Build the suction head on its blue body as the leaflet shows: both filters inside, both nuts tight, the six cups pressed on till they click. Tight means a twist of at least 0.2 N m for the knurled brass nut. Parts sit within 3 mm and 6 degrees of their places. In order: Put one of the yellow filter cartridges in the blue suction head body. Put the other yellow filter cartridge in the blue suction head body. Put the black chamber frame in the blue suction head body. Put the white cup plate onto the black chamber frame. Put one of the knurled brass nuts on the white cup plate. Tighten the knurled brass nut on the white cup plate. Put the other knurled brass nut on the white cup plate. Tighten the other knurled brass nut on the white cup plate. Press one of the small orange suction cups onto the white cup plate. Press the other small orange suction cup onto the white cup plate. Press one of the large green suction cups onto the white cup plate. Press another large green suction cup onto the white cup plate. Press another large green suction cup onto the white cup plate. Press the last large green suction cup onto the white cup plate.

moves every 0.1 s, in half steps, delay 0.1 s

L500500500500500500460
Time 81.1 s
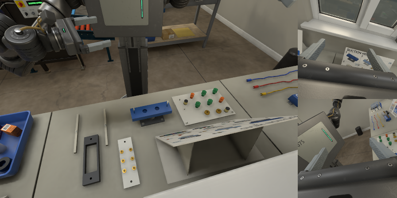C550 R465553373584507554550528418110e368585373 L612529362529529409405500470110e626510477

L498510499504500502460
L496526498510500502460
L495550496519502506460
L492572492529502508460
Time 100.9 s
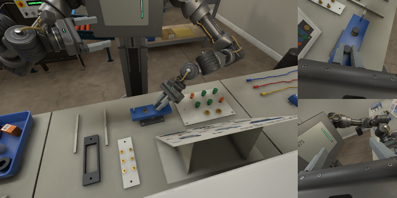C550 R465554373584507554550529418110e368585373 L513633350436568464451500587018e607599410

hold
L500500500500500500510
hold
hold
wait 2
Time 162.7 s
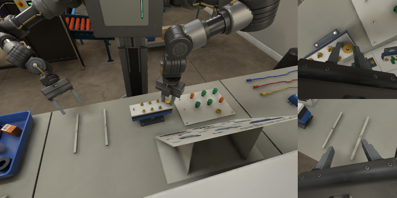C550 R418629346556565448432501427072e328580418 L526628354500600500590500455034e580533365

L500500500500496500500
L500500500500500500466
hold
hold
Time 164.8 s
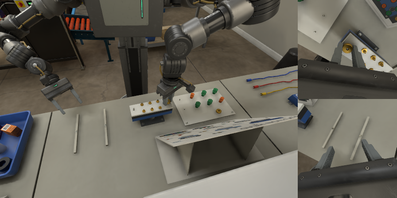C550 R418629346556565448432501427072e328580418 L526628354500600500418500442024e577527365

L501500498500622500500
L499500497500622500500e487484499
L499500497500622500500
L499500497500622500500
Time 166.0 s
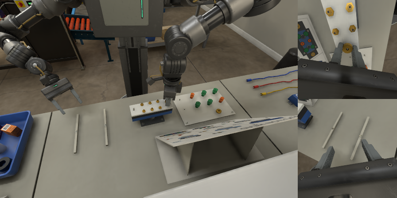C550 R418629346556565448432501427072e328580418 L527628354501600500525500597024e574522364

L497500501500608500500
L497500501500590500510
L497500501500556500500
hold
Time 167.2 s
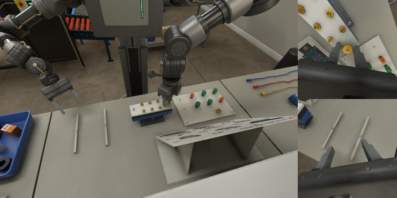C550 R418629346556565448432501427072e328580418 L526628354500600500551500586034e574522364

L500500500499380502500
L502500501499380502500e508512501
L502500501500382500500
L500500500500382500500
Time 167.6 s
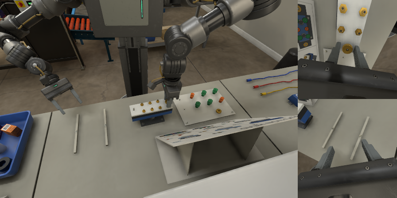C550 R418629346556565448432501427072e328580418 L526628354500600500473500596034e576524365

L498500499500380500500
L500500500500382500500e504510500
L500500500500380500500
L502500501500380500500
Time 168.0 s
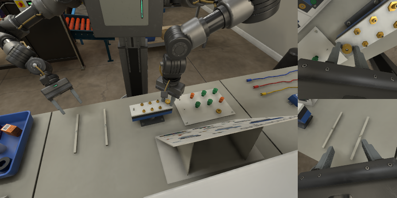C550 R418629346556565448432501427072e328580418 L526628354500600500413500548034e577527365

L500500500500380500500
L500500500500380500500e500510500
L500500500500380500500
L500500500500384500500
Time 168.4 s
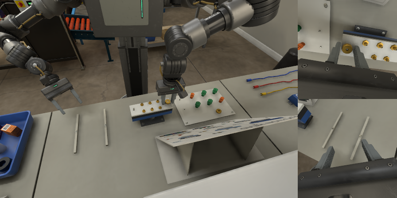C550 R418629346556565448432501427072e328580418 L526628354500600500405500470034e578529365

L500498500500394500500
L500500500500410500500
L500500500500446500500
hold
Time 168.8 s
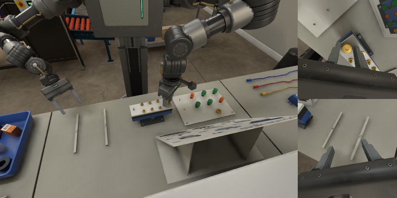C550 R418629346556565448432501427072e328580418 L526628354500600500447500415034e579532365

L500500500500496500500
L499500502500500500466
hold
hold
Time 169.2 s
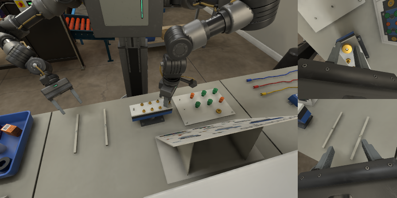C550 R418629346556565448432501427072e328580418 L526628354500600500456500410034e580532365

hold
hold
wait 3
L501500498500518500500e494490500
L501500498500536500500
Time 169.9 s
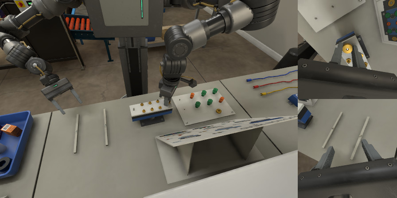C550 R418629346556565448432501427072e328580418 L526628354500600500455500410024e579532365

L501500498500554500500
L501500498500562500500
L501500498500566500500
L501500498500568500500
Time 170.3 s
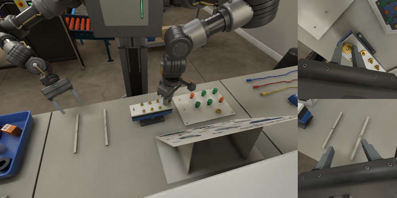C550 R418629346556565448432501427072e328580418 L526628354500600500430500428024e579530365

L501500498500568500500
L501500498500568500500
L501500498500568500500e492488499
L499500497500568500500
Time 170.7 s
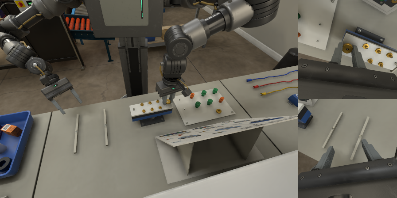C550 R418629346556565448432501427072e328580418 L526628354500600500406500465024e579530365

L499500497498568499500
L498500499498566499500
L498500499500554500500
L500500500500492500500
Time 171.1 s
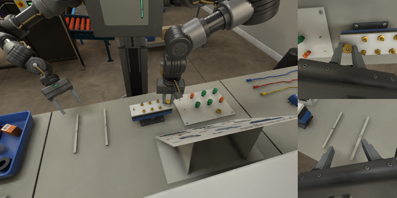C550 R418629346556565448432501427072e328580418 L526628354500600500400500508024e578528364

L500500500500474500500
hold
hold
hold
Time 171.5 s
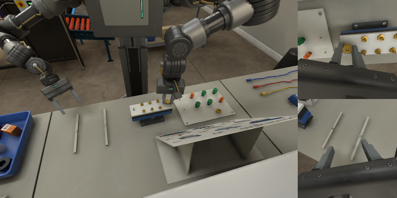C550 R418629345556565448432501427072e328580418 L526628354500600500400500506024e578528364

L500500500500498500510
hold
hold
hold
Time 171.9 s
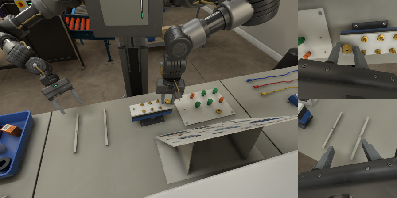C550 R418629346556565448432501427072e328580418 L526628354500600500400500505034e578528364

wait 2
L506484500500500500504
L517470501500496500500
L549468501500490500500
L585478503500482500500e575482543
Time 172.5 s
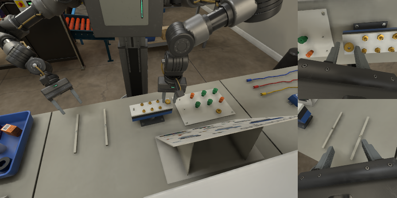C550 R418629345556565448432501427072e328580418 L528625354500600500400500503038e579527365

L611490504500478500500e594492555
L620500503500478500500e595500562
L620508503500478500500e592510565
L618514502500478500500e588512570
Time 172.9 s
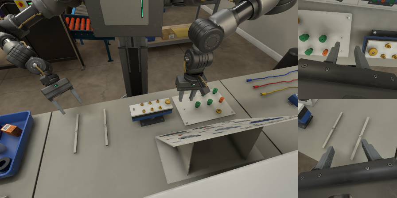C550 R418629346556565448432501427072e328580418 L549623354500600500401500489038e596525375

L618520504500478500500
L618526504500478500500
L614532503500478500500
L612538502500478500500e555544560
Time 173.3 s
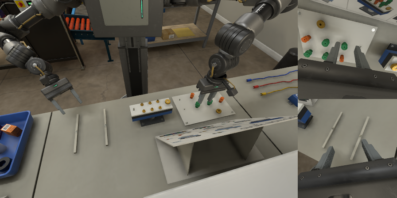C550 R418629346556565448432501427072e328580418 L572627355500600500403499474038e611528389

L605544503501480498500
L592546502501482498500
L563542500500488500500
L532536501e510534513
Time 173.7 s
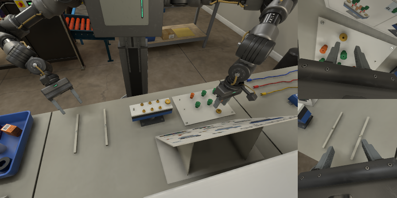C550 R418629346556565448432501427072e328580418 L591636356500600500407500462038e620536399

L509522499e508524508
Le505512504
hold
hold
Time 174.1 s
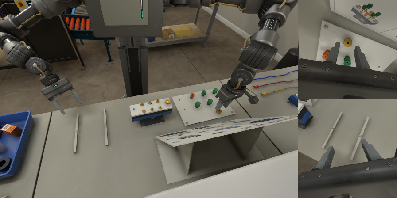C550 R418629345556565448432501427072e328580418 L594640356499600500408499461038e622540401

L498510499499500497500
L499520497499502497500
L498532499
L500534500
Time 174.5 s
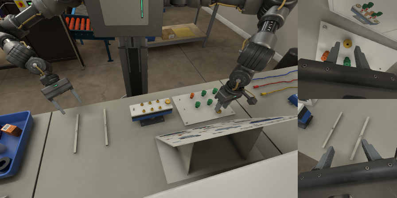C550 R418629346556565448432501427072e328580418 L594642355501600500408500462038e621541400

L500530500
L500520500
hold
hold
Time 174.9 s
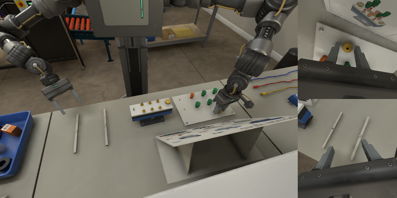C550 R418629346556565448432501427072e328580418 L594647355501600500408500462038e621544399

hold
L500500500500500500462
hold
hold
hold
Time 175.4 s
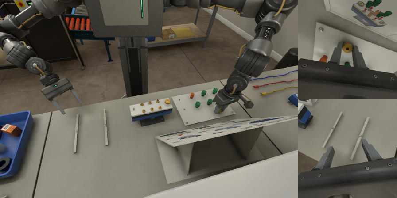C550 R418629346556565448432501427072e328580418 L594647355501600500408500462027e620544399

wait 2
L490486498
L477470497
L450454494
L427448493
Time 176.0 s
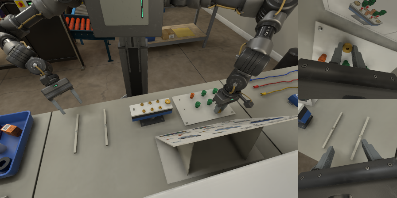C550 R418629345556565448432501427072e328580418 L592645355501600500408500462024e620543398

L406446491
L398448490
L396448489e447468441
L396450489e442464441
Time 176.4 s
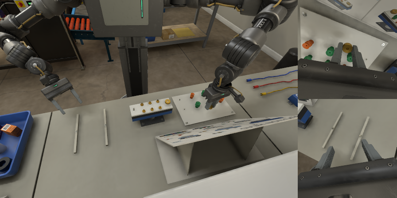C550 R418629346556565448432501427072e328580418 L576635353501600499408501462024e615539391

L396452489
L394458490
L388460487e419460440
L387466489e412456441
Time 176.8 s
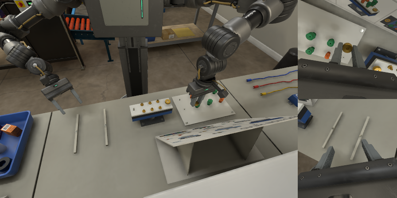C550 R418629346556565448432501427072e328580418 L555626351501600499408501462024e603533379

L387470489e408460446
L387474489501498503500e405476451
L385482489
L386486487
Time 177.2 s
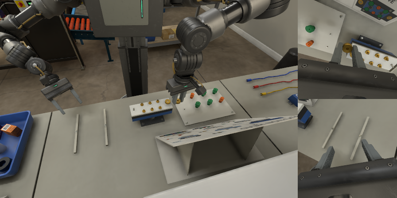C550 R418629346556565448432501427072e328580418 L533620349501600500408501461024e585526368

L385494489
L384496488
L384500488
L385504489e387504479
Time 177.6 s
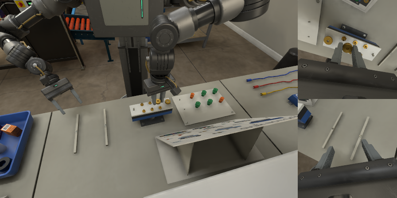C550 R418629345556565448432501427072e328580418 L511618346500600500408500461024e565525361

L398510490
L412514491
L443520496
L475524498
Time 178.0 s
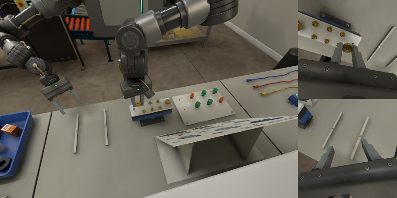C550 R418629346556565448432501427072e328580418 L491620344500600501408500461024e546527357

hold
L502508501
hold
L500500500
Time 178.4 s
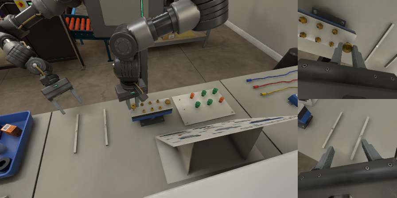C550 R418629345556565448432501427072e328580418 L487623344500600500408500461024e542530357

hold
hold
L502502501
L502506501
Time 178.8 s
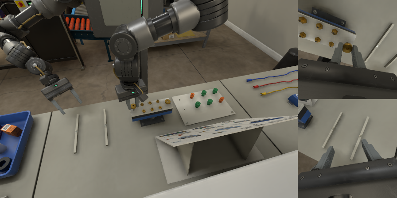C550 R418629346556565448432501427072e328580418 L487623344500600500408500461024e542530357

L502510501
L500510500
L500512500
L500510500
